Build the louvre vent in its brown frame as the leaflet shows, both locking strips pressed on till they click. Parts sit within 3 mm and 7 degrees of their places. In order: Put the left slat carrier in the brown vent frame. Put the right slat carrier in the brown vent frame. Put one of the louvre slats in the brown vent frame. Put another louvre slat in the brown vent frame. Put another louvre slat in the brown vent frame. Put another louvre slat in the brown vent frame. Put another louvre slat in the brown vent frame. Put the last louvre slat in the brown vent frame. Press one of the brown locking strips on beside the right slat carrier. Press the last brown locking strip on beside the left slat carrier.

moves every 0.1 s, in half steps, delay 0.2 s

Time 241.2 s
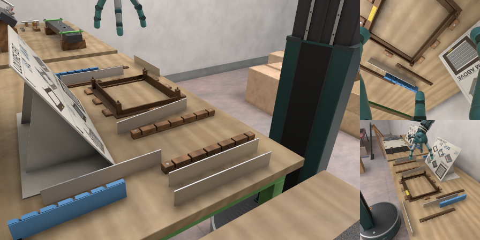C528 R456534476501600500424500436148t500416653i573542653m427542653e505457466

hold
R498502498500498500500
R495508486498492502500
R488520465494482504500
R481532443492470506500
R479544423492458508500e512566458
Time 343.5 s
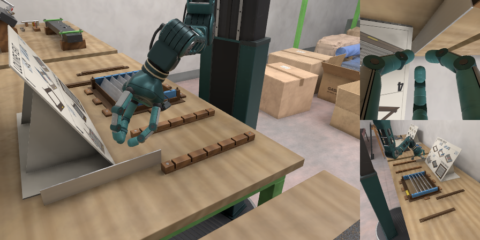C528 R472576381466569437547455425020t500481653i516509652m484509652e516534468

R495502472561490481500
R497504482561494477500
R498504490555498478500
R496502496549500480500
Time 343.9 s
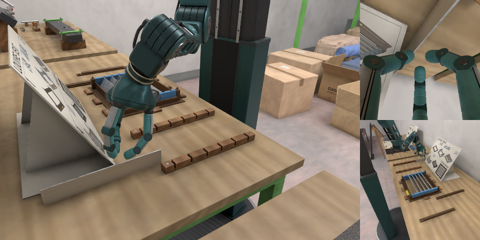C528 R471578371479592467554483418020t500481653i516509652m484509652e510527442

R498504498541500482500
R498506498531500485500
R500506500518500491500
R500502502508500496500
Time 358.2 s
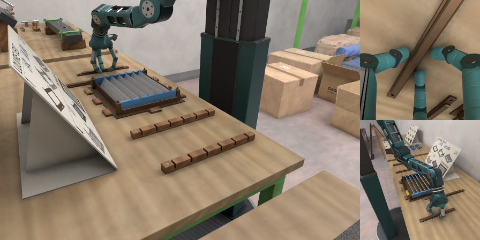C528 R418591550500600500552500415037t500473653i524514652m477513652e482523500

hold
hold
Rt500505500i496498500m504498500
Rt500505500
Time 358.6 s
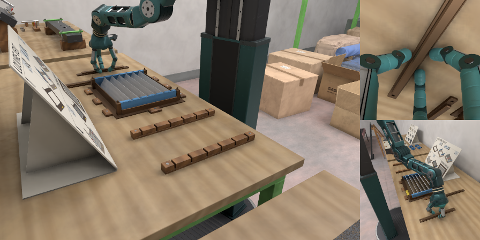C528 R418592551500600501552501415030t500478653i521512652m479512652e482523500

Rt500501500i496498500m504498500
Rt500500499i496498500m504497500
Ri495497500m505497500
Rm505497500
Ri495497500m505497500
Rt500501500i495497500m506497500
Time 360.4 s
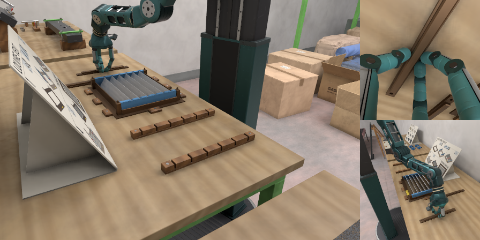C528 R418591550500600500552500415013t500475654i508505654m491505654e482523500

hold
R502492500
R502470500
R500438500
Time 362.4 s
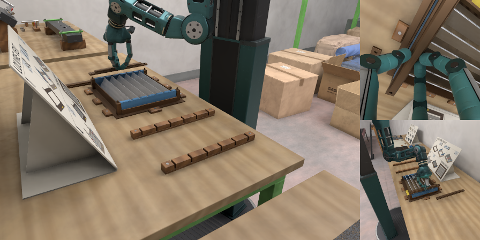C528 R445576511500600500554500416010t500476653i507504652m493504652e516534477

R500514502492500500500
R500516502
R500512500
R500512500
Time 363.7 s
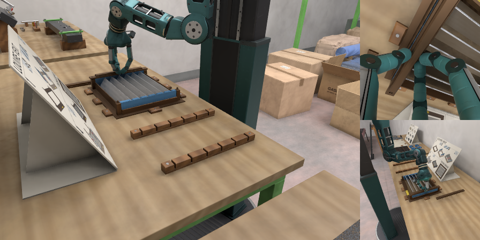C528 R445580511500600496554497416010t500477653i507504652m493504652e516534477

R498526500
R498524500
R498516500t500508498i494496497m506496497
R498508500
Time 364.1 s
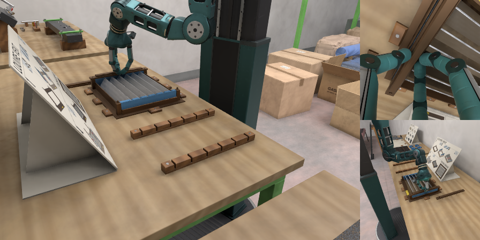C528 R445581511499600497554498416010t500476652i507504652m493504652e516534477

R498500500
R500496500
R500494500
R500496500
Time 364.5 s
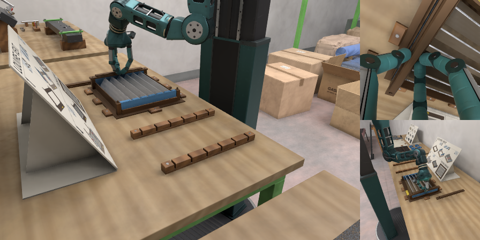C528 R445580511500600497554497416010t500476653i507504652m493504652e516534477

Rt500510496i492496495m508495495
Rt500511496i491495495m509495495
Rt500508497i493496496m507496496
R500500500t500503499i498499499m502499499
R500502500t500499500i501500500m499500500
Rt500498500i501501500m499501500
R498500500t500498500i502501500m498501500
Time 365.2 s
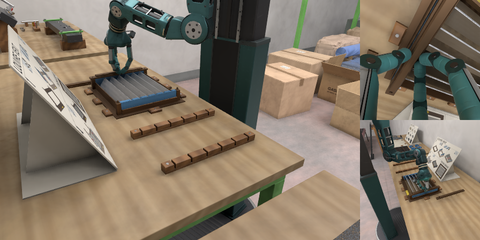C528 R445580511501600496554496416010t500476653i507504652m493504652e516534477

R494488498t500497500i503502500m497501500
R486474497i502501500
R462472492t500494499i510506500m489506500
R435480487502502500500t500494499i514508500m486508500
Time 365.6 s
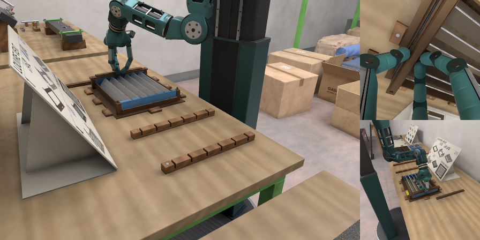C528 R444579511500600496554497416014t500474653i509505652m491505652e515534478

R407490482t500497499
R391496479502500500500t500501500
R381500477502500500500t500503500
R381500477t500504500
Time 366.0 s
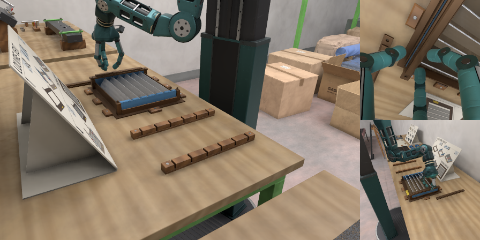C528 R435575509500600497553498415033t500468652i518511652m481511652e503533480

R389498479502500500500t500503500
R399502479504500502500
R427520485t500501500
R454536490
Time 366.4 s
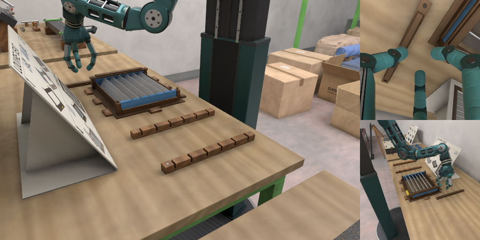C528 R407575503501600499553498415038t500472652i523514652m477514652e481526481

R480544497
R494540498
R502526500
hold
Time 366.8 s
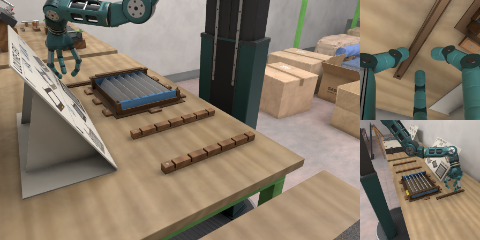C528 R396581500501600500553499415038t500472652i524514652m477514652e471520480

hold
hold
R500516500
R500532502
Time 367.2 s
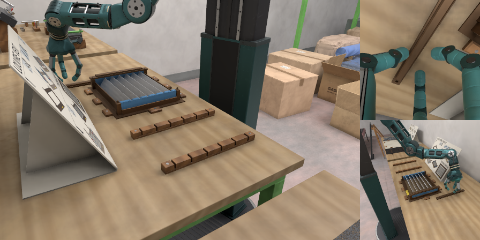C528 R396584500500600500553500415038t500472652i524514652m477514652e471520480

R498538502500502500500
R498534500
R500522500
R500508500
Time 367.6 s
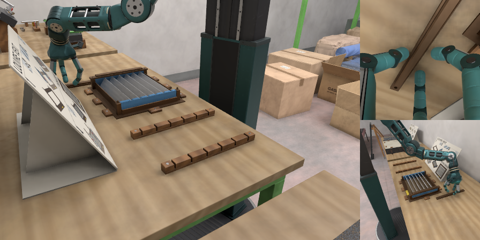C528 R396590501500600500552500415038t500472652i524514652m477514652e469519480

hold
Rt500502500i498499500m501499500
Rt500504500i497498500m503498500
hold
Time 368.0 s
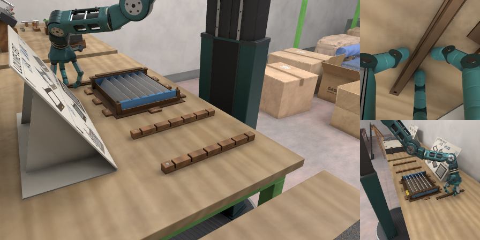C528 R396592501500600500552500415037t500473652i524514652m477513652e469518480

Rt500504500i497498500m503498500
Rt500504500i497498500m503498500
Rt500504500m503498500
Rt500504500i497498500m504498500
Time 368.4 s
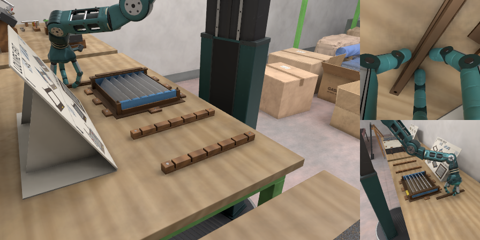C528 R395592501500600500552500415031t500477652i521512652m479512652e469518480

Rt500499500i497498500
Rt500499500i496498500m504498500
Ri496498500m504497500
Ri496498500
Ri496498500m505497500
Ri496497500
Ri495497500m505497500
Ri495497500m505497500
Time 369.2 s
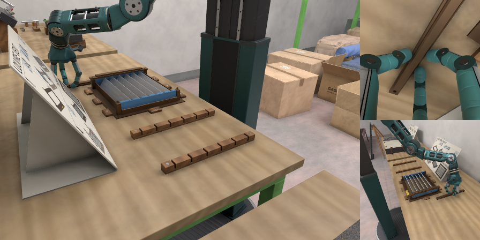C528 R396591501500600500552500415024t500477653i517510653m483510653e469518480

Ri495497500m506497500
Ri494497499m506497499
Ri494496499m507496499
Ri494496499m507496499
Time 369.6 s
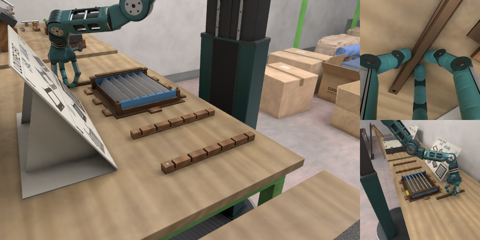C528 R396591501500600500552500415020t500476653i513508653m486508654e469518480

Ri494497499
Ri494496499m507496499
Rt500504498i496497497m505497497
Rt500508497i492495495m508495495
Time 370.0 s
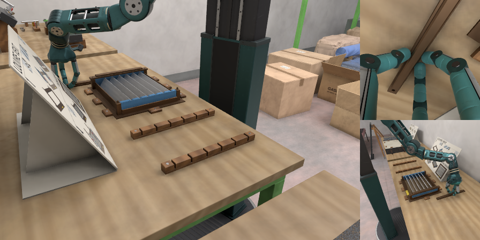C528 R395591500500600500552500415015t500475653i510506654m490506654e469518480

Rm509495494
hold
Ri493496496
Rm507496496
hold
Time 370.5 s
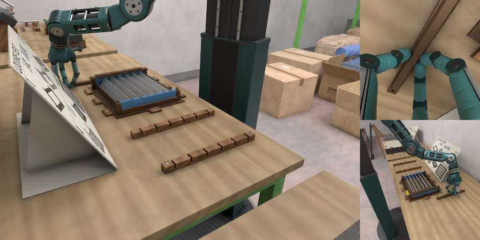C528 R396591500500600500552500415012t500475653i508505653m492505653e469518480

hold
R502494502
R502478502
R500458500
R500442498
R502444496
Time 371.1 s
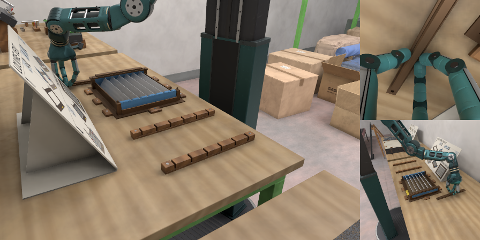C528 R396589501500600500552500415010t500476653i507504652m493504652e469519480

R502452498500500502500
R500460500
R498466500
R498480500500500498500
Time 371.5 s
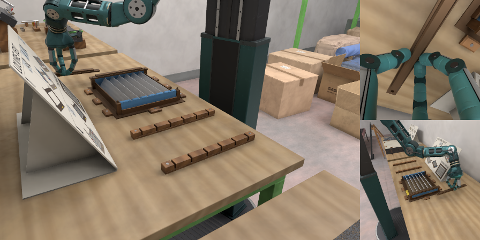C528 R396577500499600500552501415010t500476653i507504652m493504652e471520480

hold
hold
R500498498
R500488500e500490500
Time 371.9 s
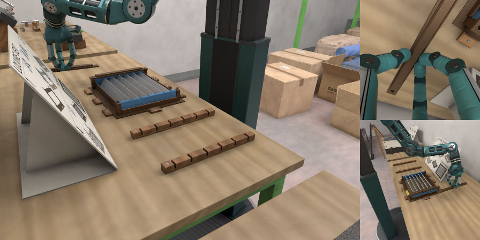C528 R396574500500600500552500415010t500476653i507504652m493504652e471520480

R500474500e500476500
R500466500e500466500
R502472500e500468500
R502486500
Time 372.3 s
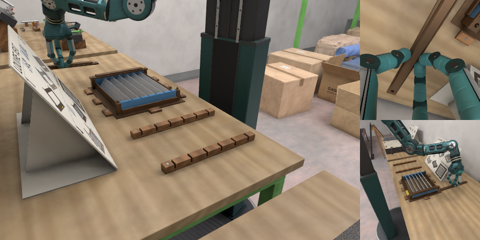C528 R396570500500600500552500415010t500476653i507504652m493504652e471518480

hold
hold
hold
hold
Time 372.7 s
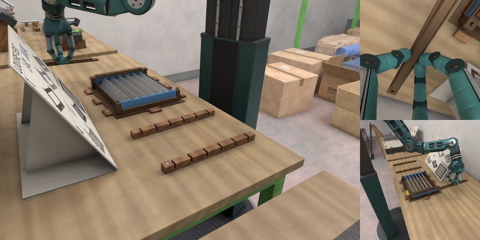C528 R396568500500600500552500415010t500476653i507504652m493504652e471513480

R514498491
R535500480
R562504465
R584506454
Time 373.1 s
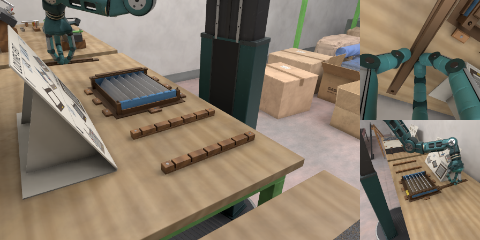C528 R398568499500600500552500415010t500476653i507504652m493504652e472514480

R601508446
R607508443t500508497i495496497m505496497
R607508441498498498500
R605508441
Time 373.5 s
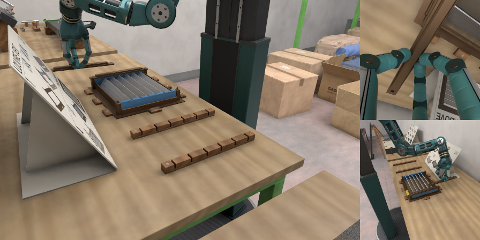C528 R416569490499600500552501415010t500476653i507504652m493504652e488522476

R605510441498500496500
R605512439496500496500
R603516437494498494500
R603518437492498490500
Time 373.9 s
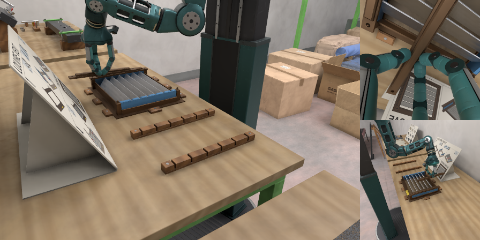C528 R438571477500600499553499415010t500476653i507504652m493504652e508528475

R601518439491500488500
R597516442490500490500
R588510448496500498500
R578502453504500506500
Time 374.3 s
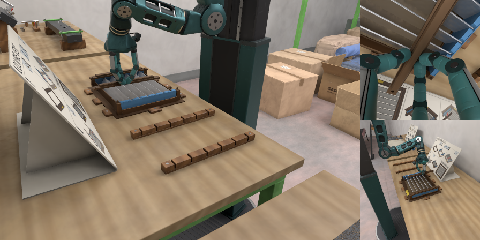C528 R460574464506600495553492416010t500476653i507504652m493504652e524528479

R558504467508500508500
R537510478510500508500
R517508489506500504500i495496497m505496497
Ri495496497m505496497
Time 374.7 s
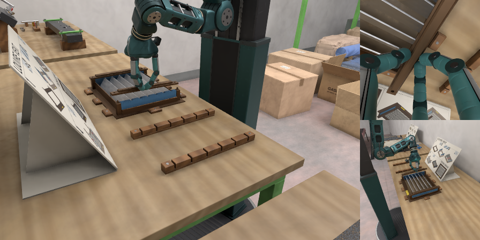C528 R475575457501600498553498416010t500476653i507504652m493504652e531527487

R500500498i495496497m504496497
Ri495496497m504496497
R500502500i495496497m504496497
R500504500500498496500i495496497m504496497
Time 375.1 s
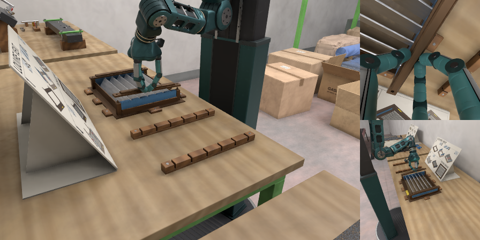C528 R476576456500600500553500415010t500476653i507504652m493504652e530526489

R500508500498500494500i495496497m504496497
R498510498498500494500i495496497m504496497
R498508500500500494500t500509497i495496497m504496498
R500508500i495496497m504496498
